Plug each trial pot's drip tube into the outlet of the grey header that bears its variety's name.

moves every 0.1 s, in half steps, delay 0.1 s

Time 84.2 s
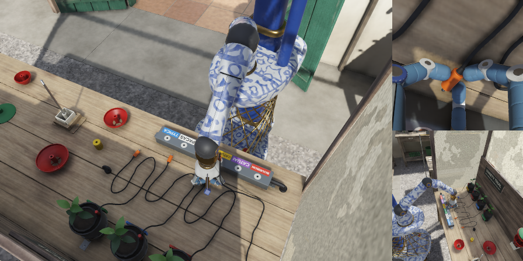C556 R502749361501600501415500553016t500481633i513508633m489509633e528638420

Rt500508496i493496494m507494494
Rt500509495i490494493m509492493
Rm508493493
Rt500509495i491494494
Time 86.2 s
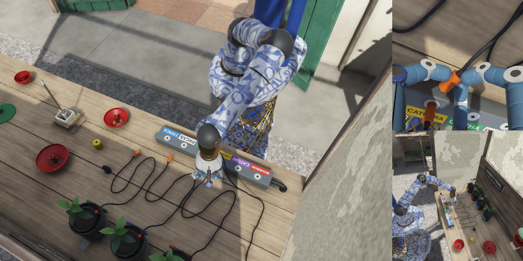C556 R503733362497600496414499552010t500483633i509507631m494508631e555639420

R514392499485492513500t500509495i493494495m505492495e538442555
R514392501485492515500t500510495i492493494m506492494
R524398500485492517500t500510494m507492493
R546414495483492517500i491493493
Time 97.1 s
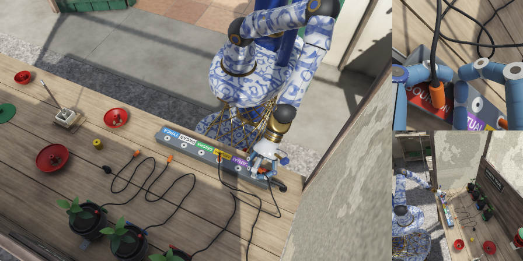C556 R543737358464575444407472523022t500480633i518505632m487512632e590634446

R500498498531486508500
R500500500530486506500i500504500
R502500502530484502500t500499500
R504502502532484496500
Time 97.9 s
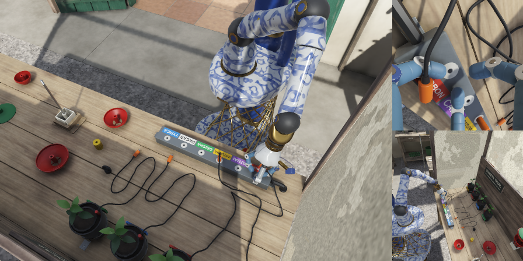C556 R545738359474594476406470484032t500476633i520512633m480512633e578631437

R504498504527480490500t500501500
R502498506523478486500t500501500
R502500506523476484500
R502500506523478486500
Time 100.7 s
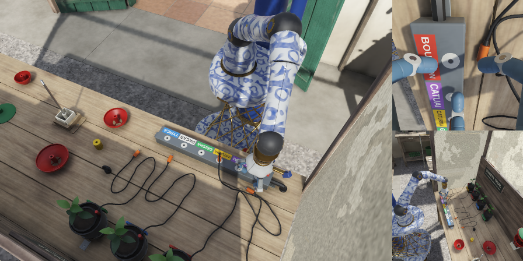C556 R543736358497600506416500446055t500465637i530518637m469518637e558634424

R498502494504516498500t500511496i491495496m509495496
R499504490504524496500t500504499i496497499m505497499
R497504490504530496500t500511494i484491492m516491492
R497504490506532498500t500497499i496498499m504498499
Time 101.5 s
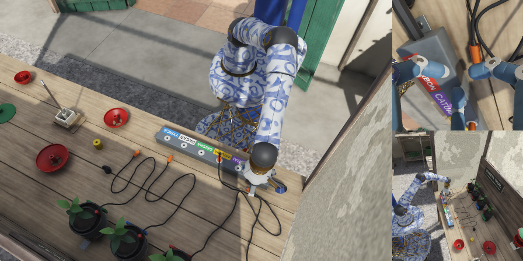C556 R542738354505599513401506486032t500475633i520512632m480512632e555643418

R497510488506522496500
R495518486508512495500
R493526481510504495500
R493530483
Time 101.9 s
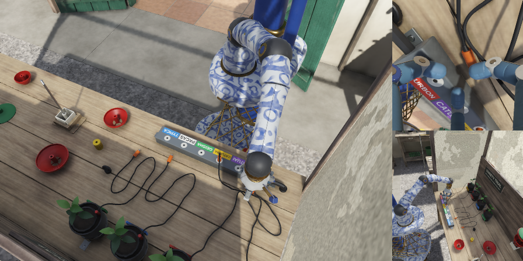C556 R541742351509598519401510497031t500476633i520512632m480512632e551651412

R495528490
R496524496
R500524498496500500500
R500514498492500503500
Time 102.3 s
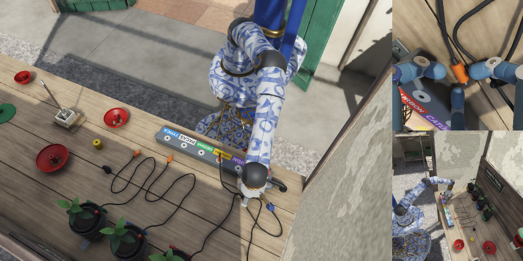C556 R540748349510598519401511498031t500476633i520512632m480512632e550656411

R498506498490500505500
R498502498488500505500i500500501
R498500496487500507500
R498502496489500507500
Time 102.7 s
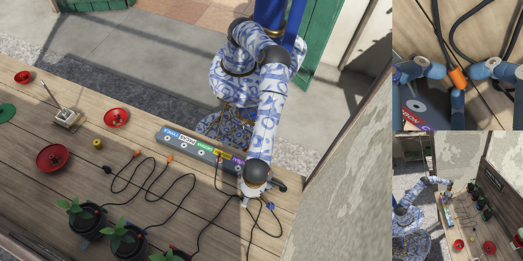C556 R540749348506599511400506497031t500476633i520512633m480512632e553651413

R498502496489500507500
R496502496487498507500
R496502496488498505500i501500500
R495500490492500503500
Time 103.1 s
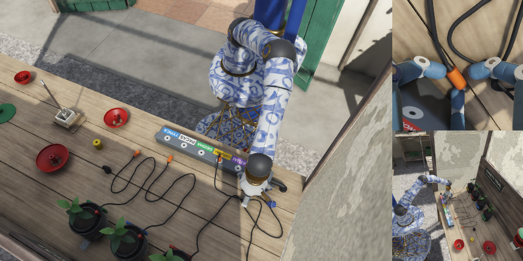C556 R539749347501600502400501496031t500476633i520511633m480512632e556648415

R493500487
R495502492
hold
Ri501501501
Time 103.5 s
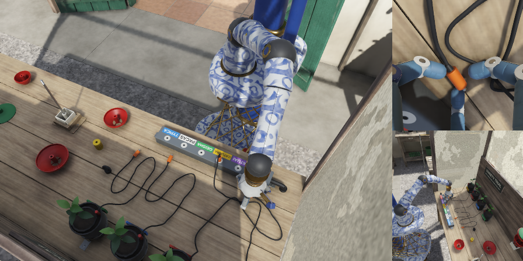C556 R538749345500600501400500496031t500476633i520511632m480512632e556649414

R500498500
hold
hold
R500500500i501501500
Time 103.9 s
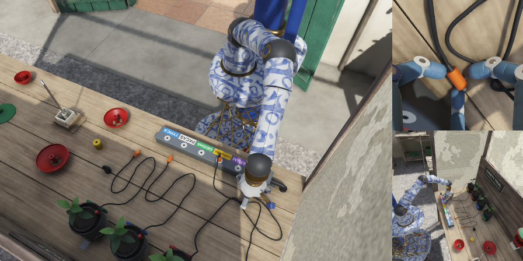C556 R538749345500600501400500496031t500476633i520512633m480512632e556649415

R502500500500502502500
R504500500502504504500
R504500502502504504500
R504500502502506504500
R504500502502506504500
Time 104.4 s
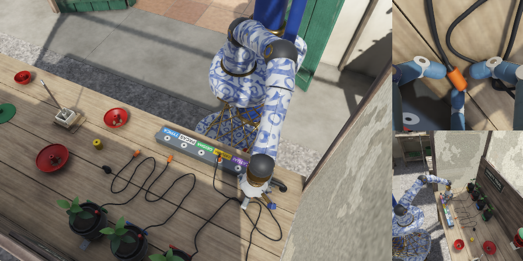C556 R539749345498600501400498499032t500476633i521512633m480512632e558650415

R504500500502504506500
R504502500502504504500
R504508502502504502500
R502510502
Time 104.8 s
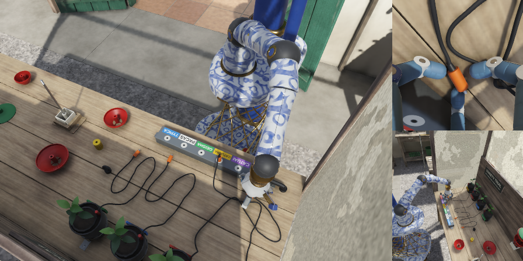C556 R539750345494600503400494503032t500476633i521513633m480512632e560651414

Ri500499500
hold
Ri499499501
R500506502502500500500
R500504502506502500500i499498501
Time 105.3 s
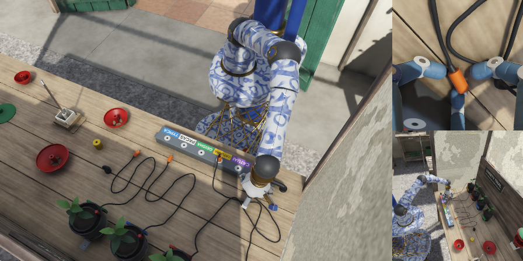C556 R540750345494600503400494503032t500476632i521513632m480512632e560651415

R502500502512506503500i499498502
R502500502516510503500
R504502504518512501500
R506504504516510501500
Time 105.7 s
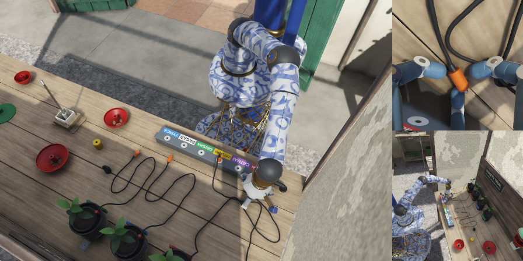C556 R540749346492599511401491508032t500476632i522512633m480512632e559657412

R508504501i498499501
hold
hold
hold
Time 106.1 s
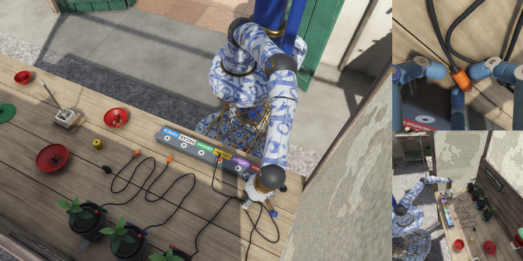C556 R541749346492598516401490511031t500476632i520512633m480512632e558660411

R502502498498504500500i499499500
R504500498496508502500t500503500i496497499m502499500
R504500498496506506500t500505500i495496499m504497500
R502502500495502508500
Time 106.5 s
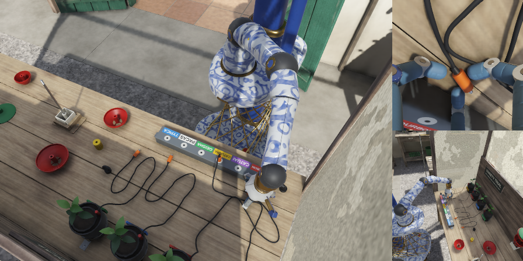C556 R541749345491599514402488515026t500479632i517510633m482512632e560659411

R500502500495500508500t500504500i496497500m504497500
R500502502498500506500t500503500i501500500m504497500
R502502502498500504500t500503500i500501500m499500500
Rt500499500i498499499m501499499
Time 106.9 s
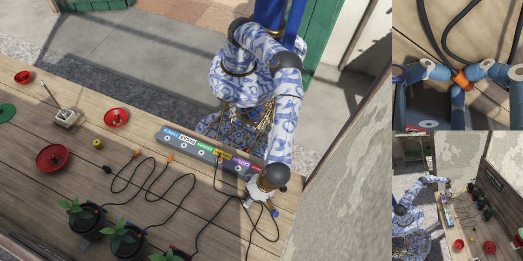C556 R541749345486598512402484515019t500483632i516509633m485510633e563658412

R500502500t500502498i493496497m504496497
Rt500505497i489494494m508494495
Rt500507496i487493492m511493493
hold
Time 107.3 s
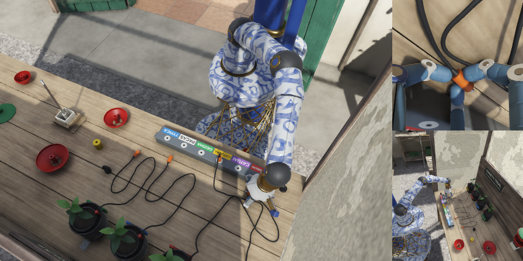C556 R541750345486598512402484515015t500485631i514508632m487506631e563658412

Rt500506497
hold
R500498500i487493492
R500478502m509497494
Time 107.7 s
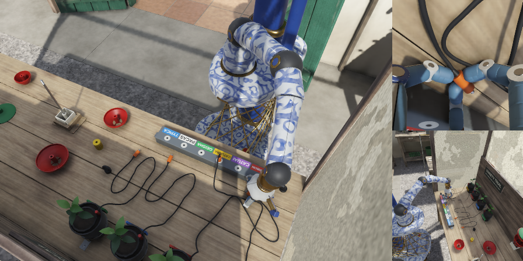C556 R541750345486598512402484515013t500486631i514508632m488504631e563658412

R500456502498502500500t500505497e507476513
R500444504490510497500t500503498i491494495m507500497e510456521
R500442504483518493500e510438533
R500446506477524492500e507432537
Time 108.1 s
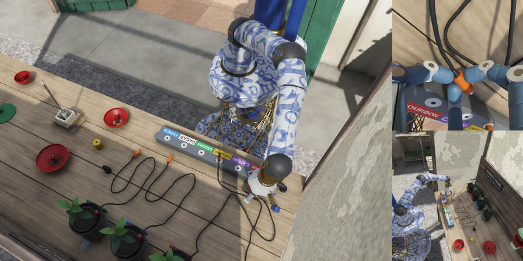C556 R541738346489599505403488523013t500486631i513509633m487503631e564649417

R501456508477524492500e507438541
R499460508477524492500
R499462508475526492500
R500464506475526492500
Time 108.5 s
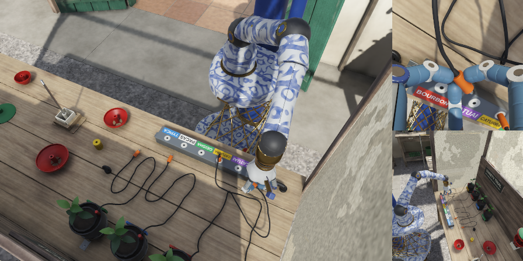C556 R542729347495599487410501543013t500486631i513509633m487503631e566635426

R501468508477524492500t500504498i490493493m508500496
R501478508477524492500i491493495m507500497
R501486508475524490500i490493494m508500496
R501494510475524490500
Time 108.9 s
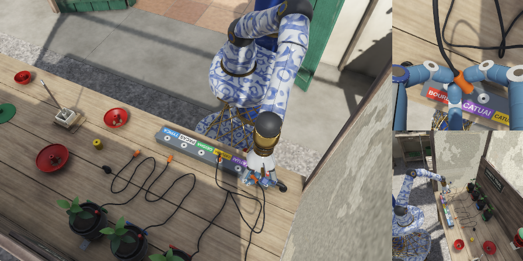C556 R542724348498595469420517558012t500486631i513509633m487503631e566626435

R501500510477524492500m507500496
R503504508475524492500m508500496
R503504508475524492500t500505497i489492492m509499495
R501504510475526490500t500504498i490493494m507500497
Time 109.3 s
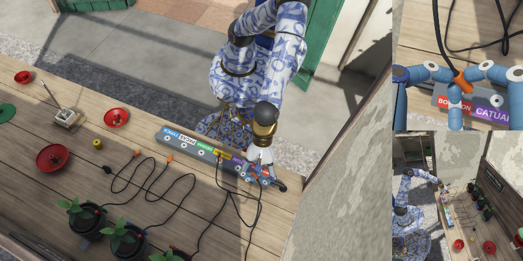C556 R542724349496588452434534567012t500487631i513509633m487503631e563620441

R501506510477524490500
R501506510481520493500
R501504508484518495500m508500496
R499502508484518495500
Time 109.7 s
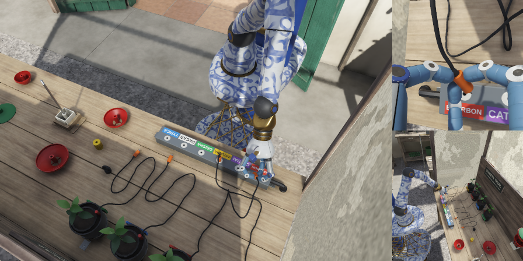C556 R542726351492580440448548571012t500487631i513509633m487503631e550615443

R502500506481518493500
R506500506475522490500
R508502507473524490500
R508504507475524490500
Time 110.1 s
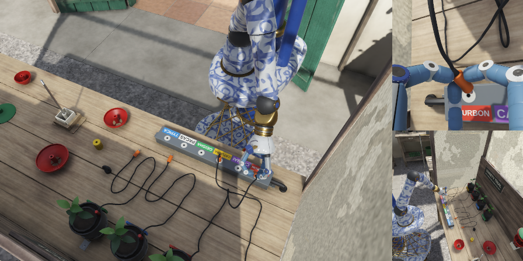C556 R542726353485569429463563569012t500486631i513509633m487503631e537616441

R505504508475524490500
R503504508475524492500
R503504508475524492500
R503506508475526492500t500505497i488492492m509499495e521524467
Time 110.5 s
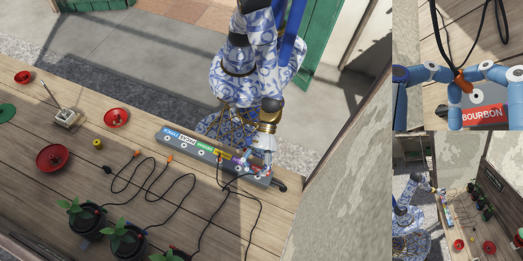C556 R543726354475556421480577560012t500487631i513509633m487503631e537620436

R503506508475526492500t500506496i487491491m510498494e525528466
R503508508477524492500m511498494e523532466
R502510506477524492500t500505497i488492492m510499495
R502514502479522492500i489492493m508500496
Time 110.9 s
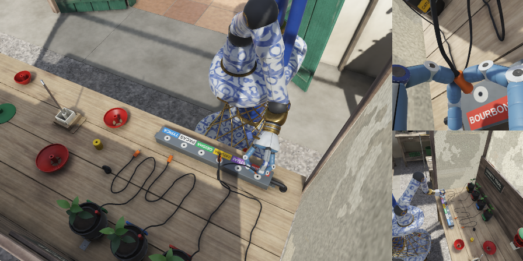C556 R543728356463543417496588547011t500487631i513509633m488502631e542626428

R502514502482518495500t500504498m508501496
R502512502488512497500i490492493
R500508500494506498500
R500502500498502500500t500504498
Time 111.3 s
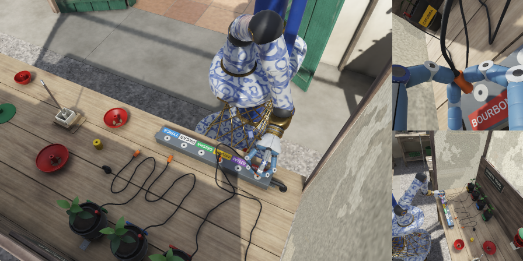C556 R543730356456536418503592539011t500487631i513509633m488502631e544632423

hold
R500500500
hold
hold
hold
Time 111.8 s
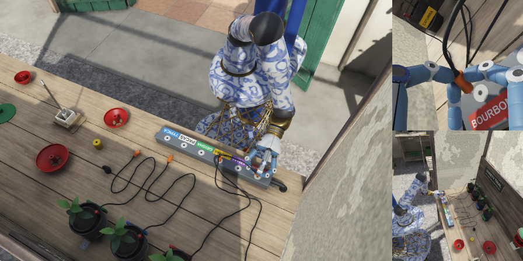C556 R543730356456536418503592539011t500487631i513509633m488502631e544632423

R498498498
hold
hold
hold
R500504502502498504500
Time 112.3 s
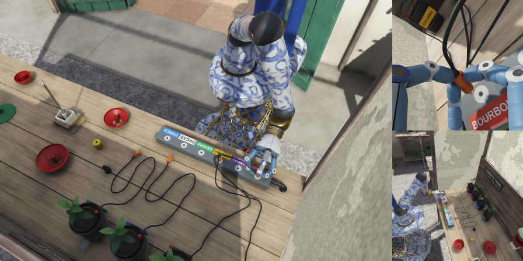C556 R543730356456536418503592539011t500487631i513509633m488502631e544632423

R498510504503498508500
R498512504505496508500
R500512502503496508500
R500512502502498504500
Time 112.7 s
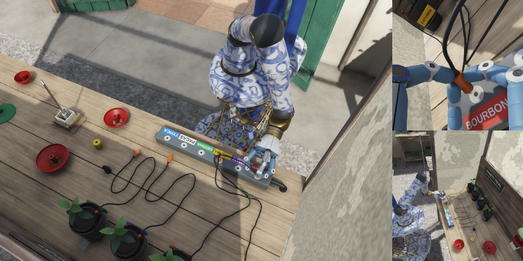C556 R543732356456536418497591541011t500487631i513509633m488502631e545634422

R500512500
hold
Rt500505497i489492492m509501495
Rt500506497i488491492m510500495
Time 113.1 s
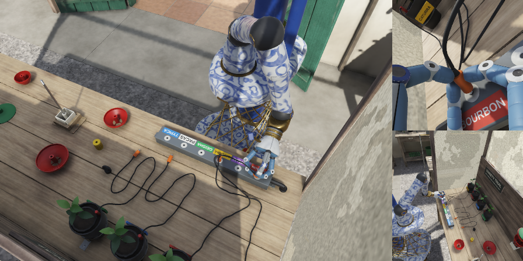C556 R543734356456536418496591541011t500487631i513509633m488501631e545635421

Ri486491491m511500494
R500504500502500502500
R502504502510498503500t500507496i486490490
R506502502516494503500
R508502505520492503500
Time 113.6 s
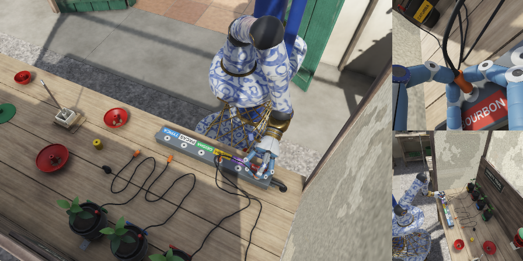C556 R543734356457539419495589546010t500487631i512509634m489500631e544633423

R510502505522494502500
R510502507522494502500
R510502507522492502500
R508504505522494502500
